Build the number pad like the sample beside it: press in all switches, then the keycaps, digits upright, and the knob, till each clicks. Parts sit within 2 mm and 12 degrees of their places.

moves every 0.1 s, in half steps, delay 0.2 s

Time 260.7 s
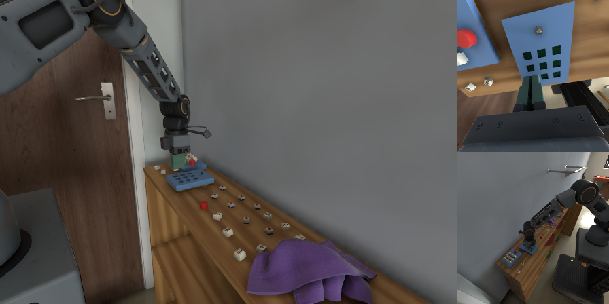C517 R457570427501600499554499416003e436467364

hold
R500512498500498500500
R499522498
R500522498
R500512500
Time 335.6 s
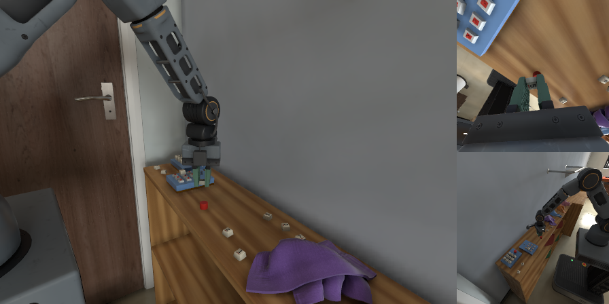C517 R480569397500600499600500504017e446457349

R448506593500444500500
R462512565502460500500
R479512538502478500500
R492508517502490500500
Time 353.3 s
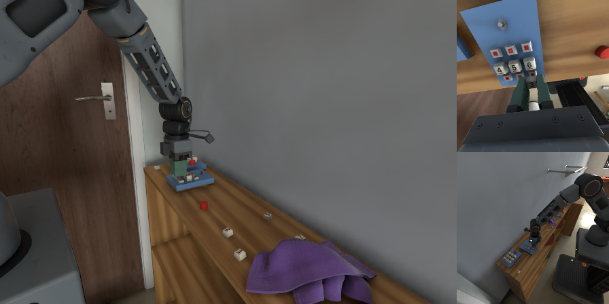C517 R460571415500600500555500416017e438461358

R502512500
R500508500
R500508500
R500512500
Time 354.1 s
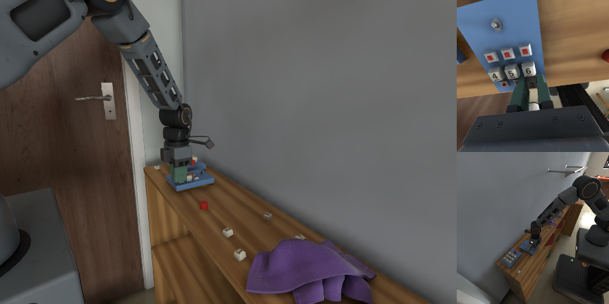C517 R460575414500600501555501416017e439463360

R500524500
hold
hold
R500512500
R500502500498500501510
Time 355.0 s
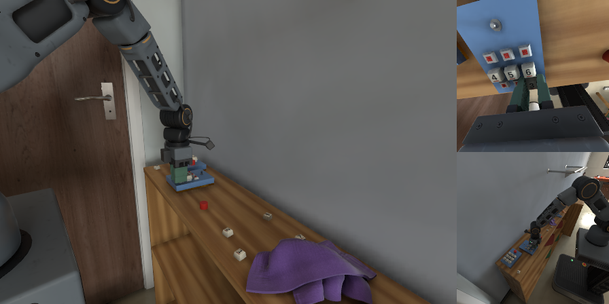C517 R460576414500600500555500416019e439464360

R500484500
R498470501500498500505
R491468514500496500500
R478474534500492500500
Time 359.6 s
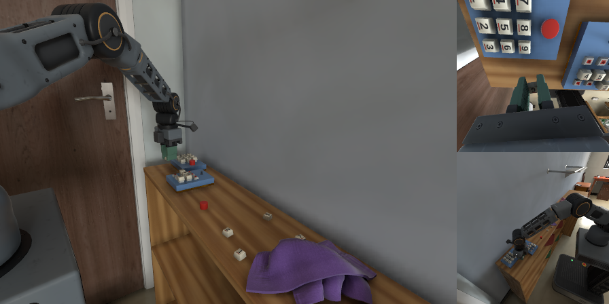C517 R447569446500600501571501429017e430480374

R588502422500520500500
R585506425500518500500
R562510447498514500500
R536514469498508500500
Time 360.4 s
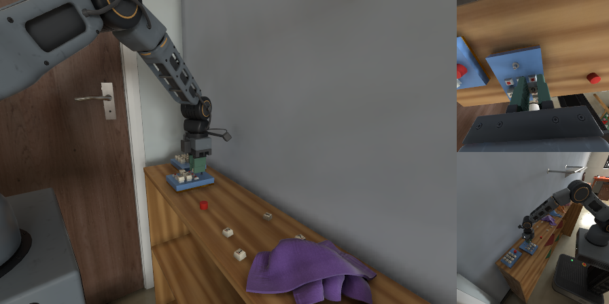C517 R474571423500600500555500417017e444469362

R500508502
R500516502
R500516502
R500512500
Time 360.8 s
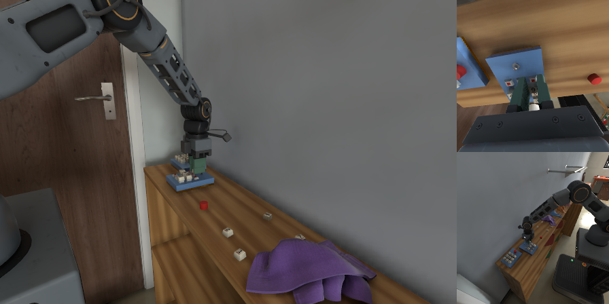C517 R473572423500600500555500417017e444469362

R500508500
R500510500
R500512500
R500518500
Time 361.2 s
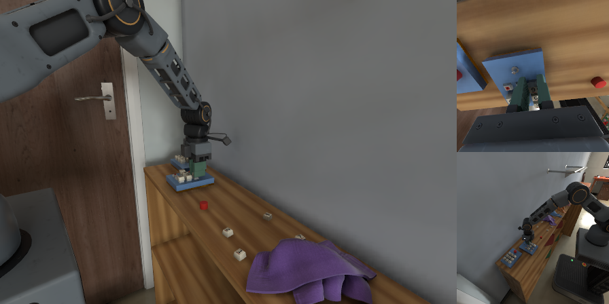C517 R473575423500600500555500417017e445471363

R500524500
R500530500
hold
hold
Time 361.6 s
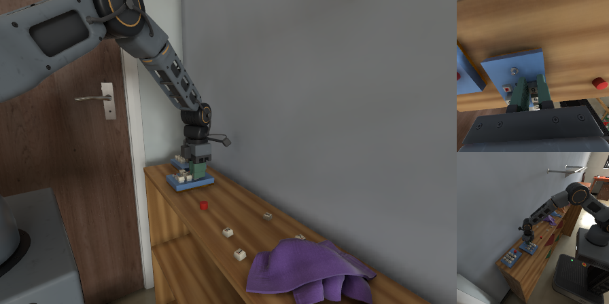C517 R473575423500600500555500417018e445472364

R500524500
hold
R500522500
R500512500
R500502500500500500510
R500500500500500500504
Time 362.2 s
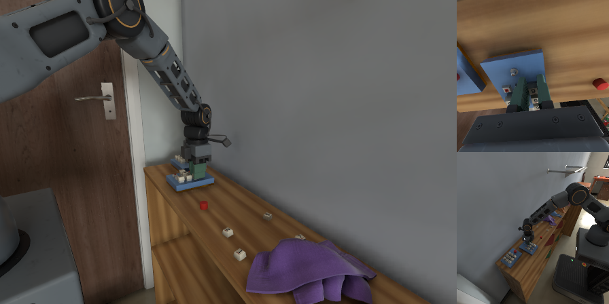C517 R473576423500600500555500417017e445472364

hold
hold
hold
hold
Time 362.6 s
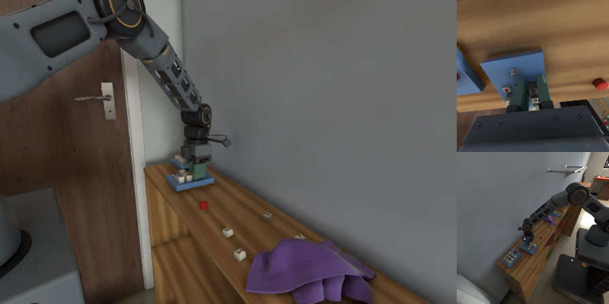C517 R473576423500600500555500417019e445472364

R500498500
R500484500
R503470497500500500505
R516470485500498500500
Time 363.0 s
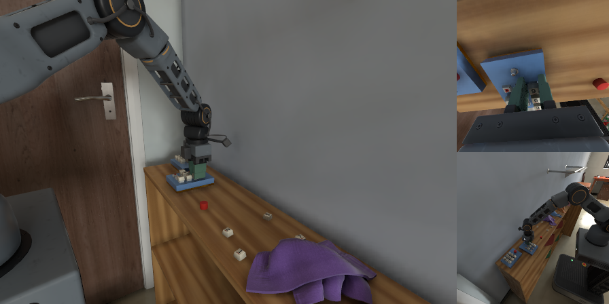C517 R473576423500600500555500417021e445472364

R533476471500494500500
R555482451500490500500
R573486435500488500500
R582492429500486500500
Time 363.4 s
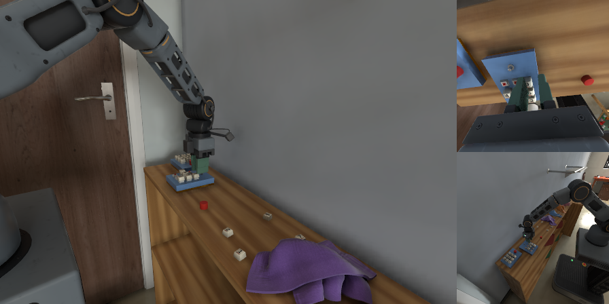C517 R477570420500600500557500418021e446468360

R582498429500486500500
R583500427500486500500
R581502426499486498500
R580506428499486498500
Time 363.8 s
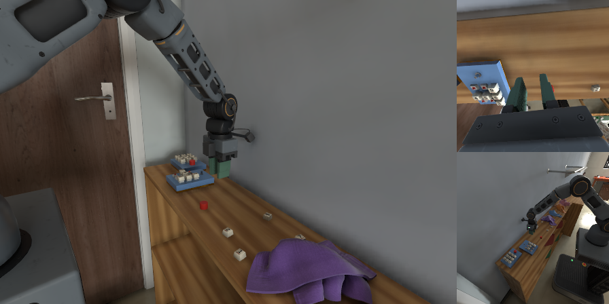C517 R494568405499600500565501424026e454465352

R580510430500486500500
R582516429500486500500
R575520433498486500500
R552524453498490500500
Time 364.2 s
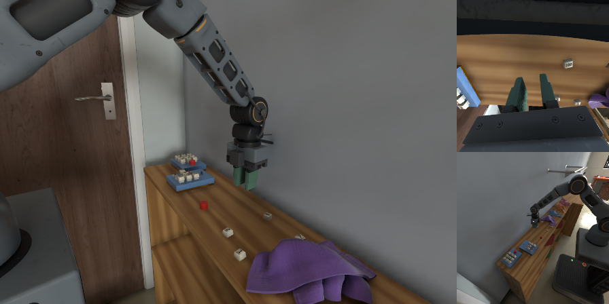C517 R512569389500600500573501432026e462466345

R526522475
R510514492500498498500
hold
hold
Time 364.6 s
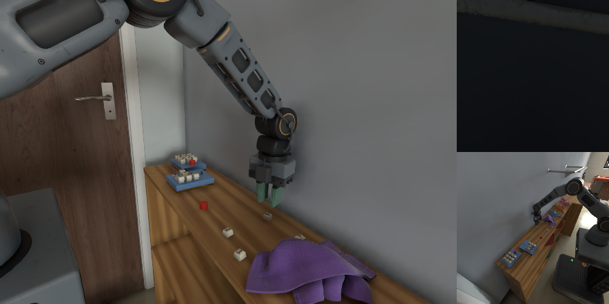C517 R524574379499600500578501437026e470471341

hold
R500508500
R500518500
R500530500
R498534500
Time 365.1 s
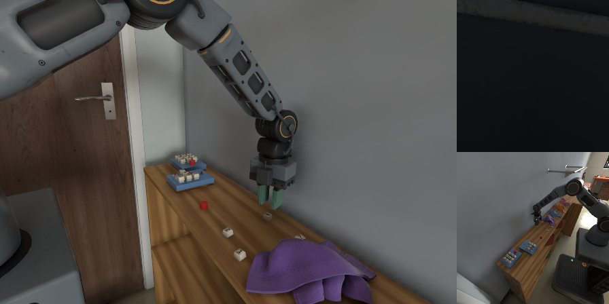C517 R525575379500600500578500438026e470471341

R500528500
R500520500
R500512500
R500506500
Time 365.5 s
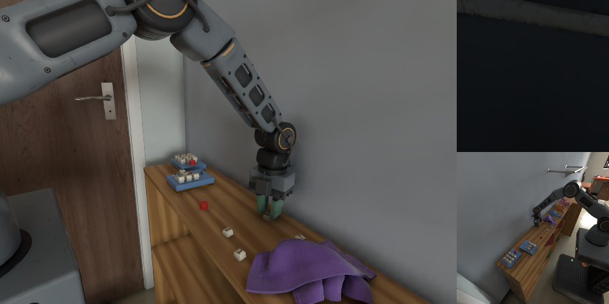C517 R525582379500600500578500438026e472475343

R500502500
R500500500500500500474
R500500500
hold
hold
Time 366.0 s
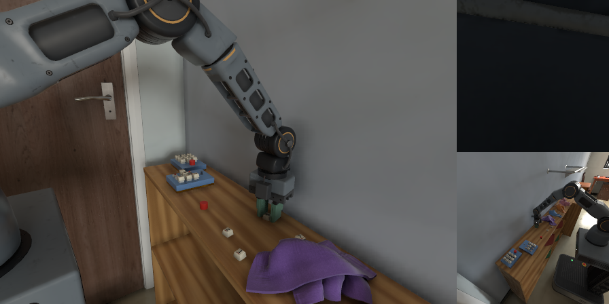C517 R525583379500600500578500438026e473476343

hold
hold
hold
hold
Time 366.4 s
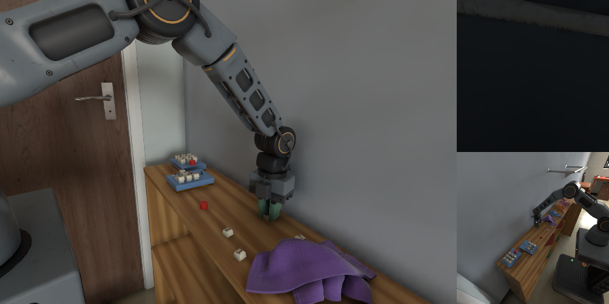C517 R525583379500600500578500438017e473476343

R500486500
R498472501500498500500
R488460509500492502500
R474454523501484504500
R448452547504468507500
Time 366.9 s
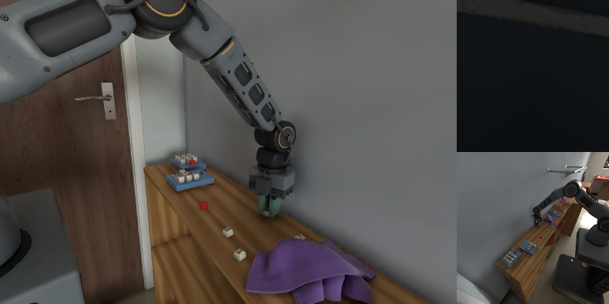C517 R524579379500600500579500439017e472474342

R424456569504452509500
R409466582504442511500
R408478585506442512500
R408484585503442513500
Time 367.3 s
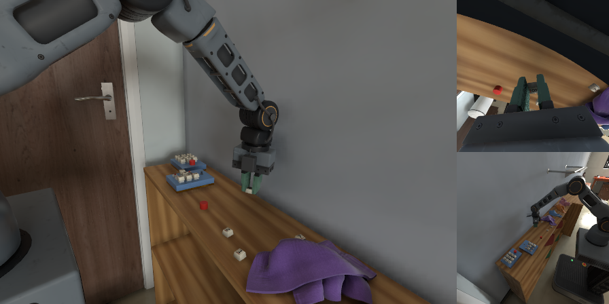C517 R511569391494600502593506464017e464468345

R409488583501440513500
R406496585501440515500
R409502583499442514500
R409508583497442512500
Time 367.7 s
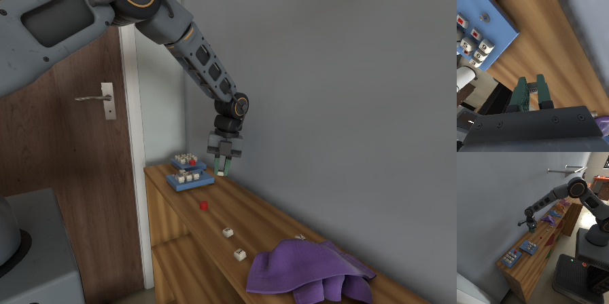C517 R490566409485599498598515509017e456468353

R412514578495444511500
R440520554496462507500
R468522530499480504500
R487514511501492502500
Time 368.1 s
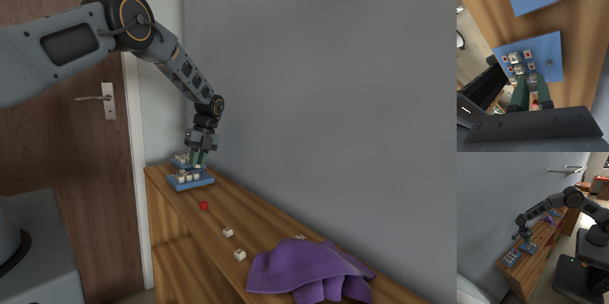C517 R470568427479597487584525548017e449477366

hold
hold
hold
R502506500
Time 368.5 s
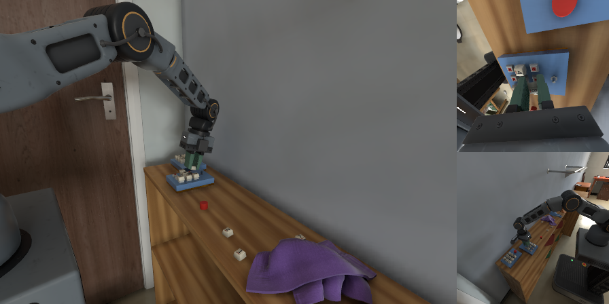C517 R468571429478597486581526553017e447481369

R502510500
R502512499
R500512498
R500510500
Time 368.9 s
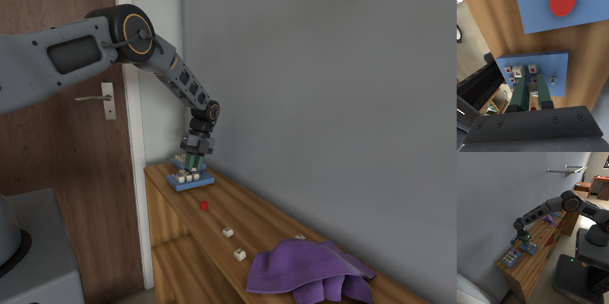C517 R468572429478597486581526553017e447482369

R500506500500500500510
R500502500500500500504
hold
hold
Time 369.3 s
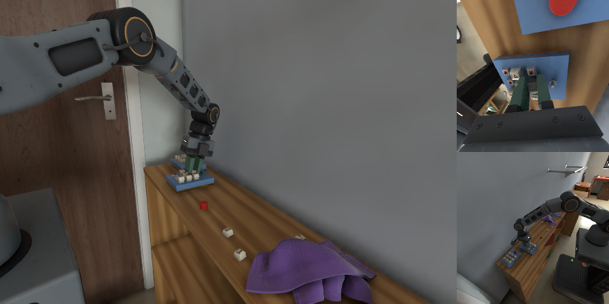C517 R468574429478597486581526553017e447483370

R500500500
hold
R500498500
R500492500
R500484500503500497500
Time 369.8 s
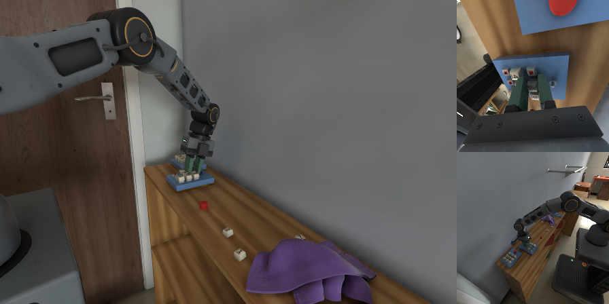C517 R468574429478597486581526553021e447483370

R500484500516500475500
R499488498526502457500
R497490497520500468500
hold
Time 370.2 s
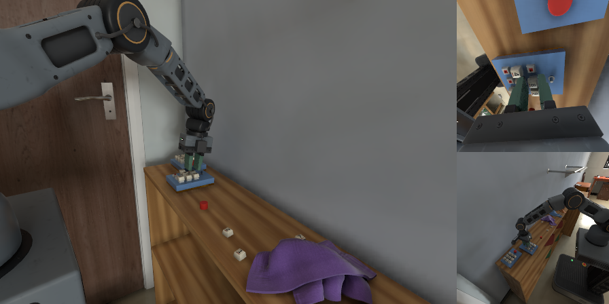C517 R468571429491599494583511554021e445478368

hold
hold
R509500506
R516504510
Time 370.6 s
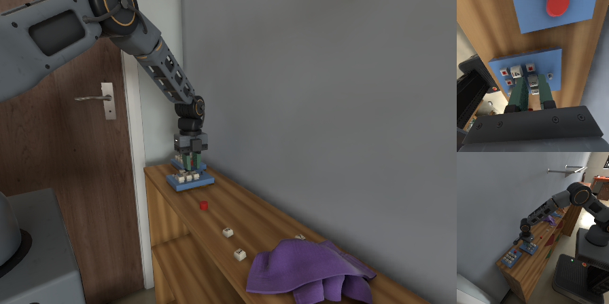C517 R468570429500600500584500555021e441471365

R516506510
R511508507
R505514503
R502520500
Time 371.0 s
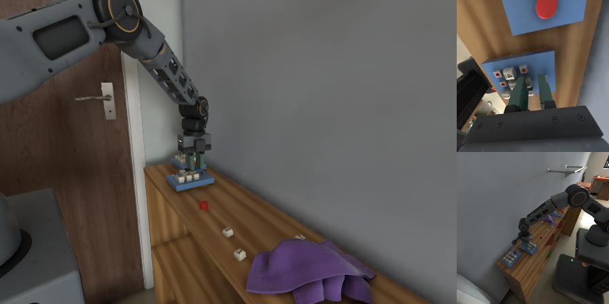C517 R471571431500600500584500555021e443473366

R500520500
R500526500
hold
hold
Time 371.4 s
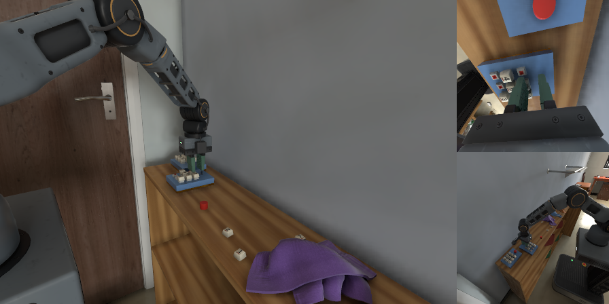C517 R471573431500600500584500555022e444475367

hold
R500498500
R501476496500500500504
R509464478502498499500
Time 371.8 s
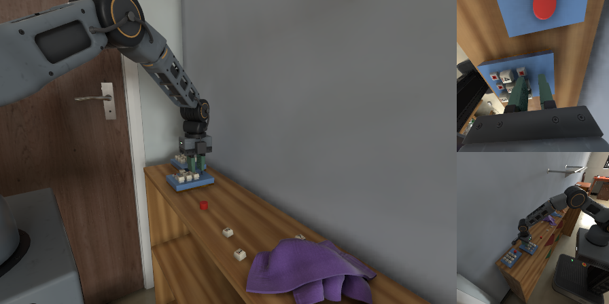C517 R471573431499600499584501555021e444475367

R517468455
R529484427500496500500
R537492402500492500500
R542496389500490500500
